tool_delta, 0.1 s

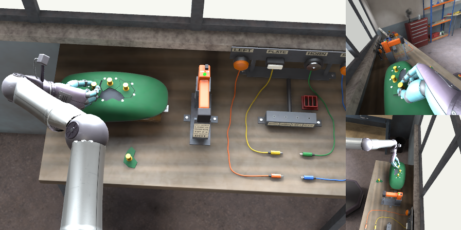R -221 1511 804, 46 63 63, 80 0 -59, 3, tips 15 33 124, 16 59 125, 6 44 73, -10 40 65, -21 39 58. Camera 1649, 1 90 43, 100 -1 0

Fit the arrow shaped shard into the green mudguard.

R501501501500500500497t500501499i500499500m500500500r500500500l500500500
